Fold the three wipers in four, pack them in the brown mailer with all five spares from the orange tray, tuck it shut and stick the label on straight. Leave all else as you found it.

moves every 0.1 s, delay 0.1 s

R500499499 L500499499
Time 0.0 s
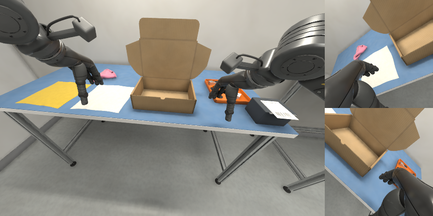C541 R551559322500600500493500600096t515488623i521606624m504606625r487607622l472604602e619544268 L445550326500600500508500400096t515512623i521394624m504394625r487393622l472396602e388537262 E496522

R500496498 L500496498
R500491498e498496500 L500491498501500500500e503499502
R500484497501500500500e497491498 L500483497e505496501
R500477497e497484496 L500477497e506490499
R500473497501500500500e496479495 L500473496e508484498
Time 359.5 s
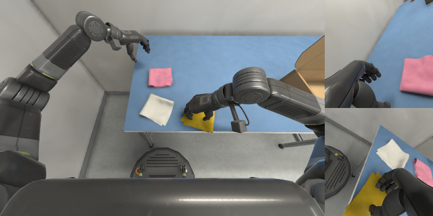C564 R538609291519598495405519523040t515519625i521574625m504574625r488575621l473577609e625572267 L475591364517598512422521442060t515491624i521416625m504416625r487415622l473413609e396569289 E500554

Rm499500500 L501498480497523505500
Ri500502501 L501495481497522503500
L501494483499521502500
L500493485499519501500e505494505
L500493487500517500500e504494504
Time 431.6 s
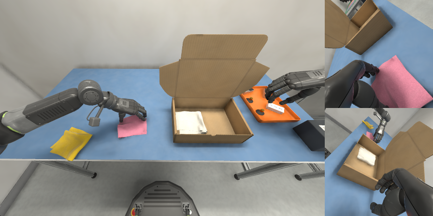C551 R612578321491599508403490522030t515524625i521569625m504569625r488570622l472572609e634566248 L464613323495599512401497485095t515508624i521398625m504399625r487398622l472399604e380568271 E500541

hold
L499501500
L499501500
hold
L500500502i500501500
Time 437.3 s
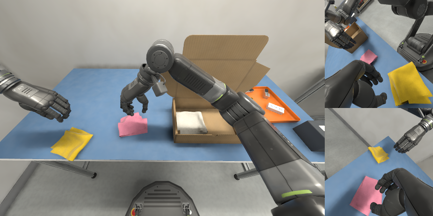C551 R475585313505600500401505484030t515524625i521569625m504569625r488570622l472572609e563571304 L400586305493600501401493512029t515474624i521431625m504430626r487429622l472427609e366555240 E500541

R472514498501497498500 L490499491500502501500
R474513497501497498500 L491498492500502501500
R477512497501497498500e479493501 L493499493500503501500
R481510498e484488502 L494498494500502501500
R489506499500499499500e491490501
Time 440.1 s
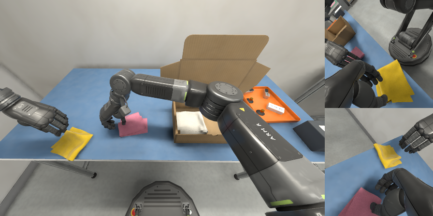C551 R451608312510599503406510469030t515524625i521569625m504569625r488570622l472572609e544561305 L397595296483598502402482513032t515476624i521430626m504430625r487429622l472427609e365553229 E500541

R501512499 L506511492500503502500
R500510499 L505509494500503500500
R500505499 L503504496
R501502499 L502501498
hold
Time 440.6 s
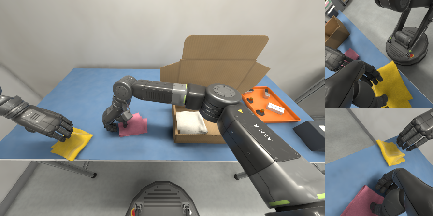C551 R451614312510599503406510469030t515524625i521569625m504569625r488570622l472572609e544563305 L399601294480598503404480517032t515476624i521430626m504430625r487429622l472427609e364553227 E500541

hold
hold
R502499499501500499500t500502500r500496500l500496500
R503499500t501507499i500498500m500499500r500495500l500495500
R503499500501500498500t500503500i500499500m500498500r500498500l500498500
R504499500501500498500t500505500i500496500m500495500r500496500l500496500
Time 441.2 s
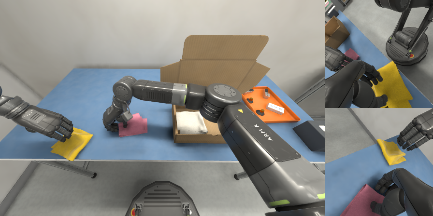C551 R452614312511599504406511469026t515528624i521568625m504569625r488566622l472568609e544563305 L399601293481598503404480517032t515476624i521430626m504430625r487429622l472427609e364553227 E500541

R503499500501500497500i500496500m500495500e498493500
R504499500501500497500t500504500i500496500m500495500r500495500l500494500
R503499500501500496500t500504500i500495500m500495500r500496500
R504499500501500496500t500504500m500495500r500495500l500495500
R503499500502500495500t500504500i500495500m500495500
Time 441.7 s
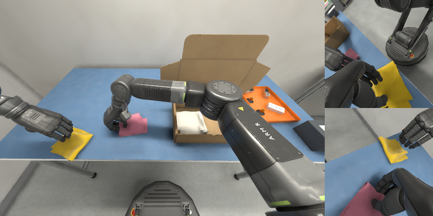C551 R453614313515599505406516469015t515533624i521564625m504562625r488561622l472562609e543560305 L399600293480598503404480517032t515476624i521430626m504430625r487429622l472427609e364553227 E500541

R503499500502500494500t500504500i500495500m500495500r500495500l500495500
R502499499502500495500t500504500i500495500m500495500r500495500l500494500
R502500499502500496500t500505500i500495500m500495500r500495500l501494500
Rt500505500i500495500m500495500r500495500l501494500
Rt500505500i500494500m500494500r500495500l500494500
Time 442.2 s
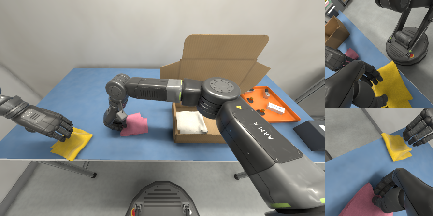C551 R454614313524597509408525470001t515539625i521556626m504554626r487553622l472554610e540558304 L400600293481598503404480517032t515476624i521430626m504430625r487429622l472427609e364553227 E500541

R501499500t499506500i500494500m500494500r500494500
Rt499507499i500492498m500494499
Rt500508498i499494498m500497498
R501499499500500500500t501517494i499491497m501494497
Rt502525490i498487495m501493496
Rt502528489i499486494m501492496
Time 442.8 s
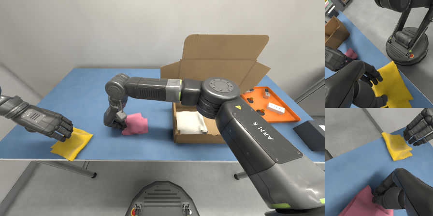C551 R454614313524597509408526470000t515539626i521551626m504549626r487547622l472549610e540558304 L400600293481598503404480517032t515476624i521430626m504430625r487429622l472427609e364553227 E500541

hold
hold
hold
hold
R501495499
R501491499
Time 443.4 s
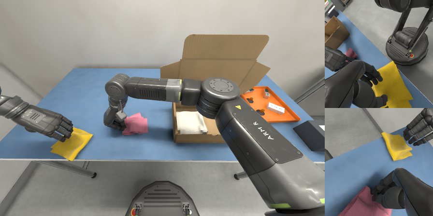C551 R454614313524597509408526470000t517542626i525552626m504548626r487547622l472549610e540558304 L400600293480598503404480517032t515476624i521430626m504430625r487429622l472427609e364553227 E500541

R501486499
R502485499
R503484500
R504484500
R504485500
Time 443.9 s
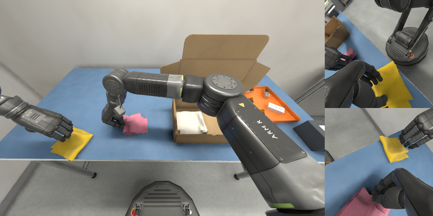C551 R455608313524597509408526470000t517542626i525552626m504548626r487547622l472549610e540555304 L400600293480598503404480517032t515476624i521430626m504430625r487429622l472427609e364553227 E500541

R504488500
R503493500
hold
hold
hold
R503494499500501501500
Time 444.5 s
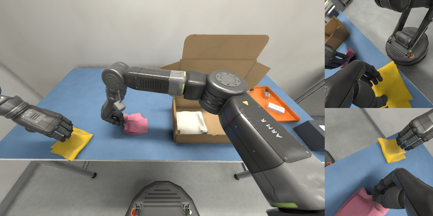C551 R456604313524597509408526470000t517542626i525552626m504548626r487547622l472549610e541553305 L399600293481598503404480517032t515476624i521430626m504430625r487429622l472427609e364553227 E500541

R507489500500503502500
R510485502499505503500e513492502
R511484503499505504500e516491502
R512481503499506505500
R513479502499506506500
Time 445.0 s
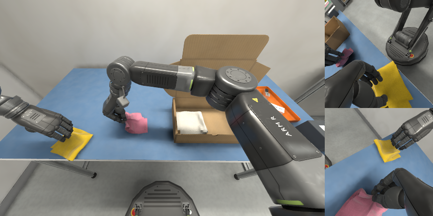C551 R459599314520598506405521475000t517542626i525552626m504548626r487547622l472549610e546550305 L400600293481598503404480517032t515476624i521430626m504430625r487429622l472427609e364553227 E500541

R514478502499507506500
R515478503499507506500
R515478503500507506500
R515478503500507507500
R515478502500506507500
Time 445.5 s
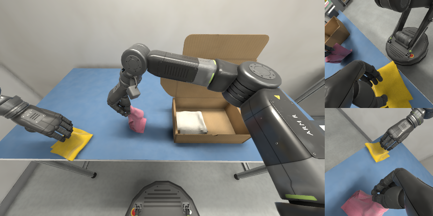C551 R465588316511599504402511487000t517542625i525552626m504548626r487547622l472549610e558548306 L399600293481598503404480517032t515476624i521430626m504430625r487429622l472427609e364553227 E500541

R515479502500506507500
R513480502500506507500
R512482502500506507500
R511484501500505506500e518496497
R510487500500504505500e515496497
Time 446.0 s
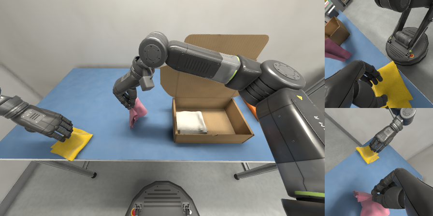C551 R471579318499600503400499497000t517542625i525552626m504548626r487547622l472549610e569546305 L399600293481598503403480517032t515476624i521430626m504430625r487429622l472427609e364553227 E500541

R506492500e508497498
R502496499500501502500
hold
R501499499
hold
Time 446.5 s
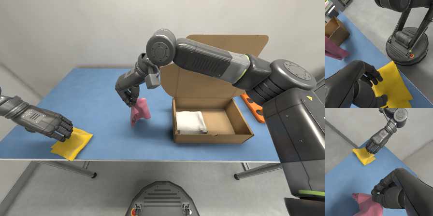C551 R472577318495600503400495500000t517542625i525552626m504548626r487547622l472549610e574546304 L399600293481598503403480517032t515476624i521430626m504430625r487429622l472427609e364553227 E500541

hold
hold
hold
hold
hold
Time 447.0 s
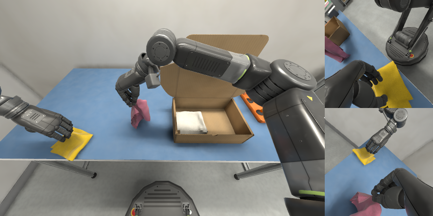C551 R472577318495600503400495500000t517542625i525552626m504548626r487547622l472549610e574546304 L399600293480598503404480517032t515476624i521430626m504430625r487429622l472427609e364553227 E500541

hold
hold
hold
hold
hold
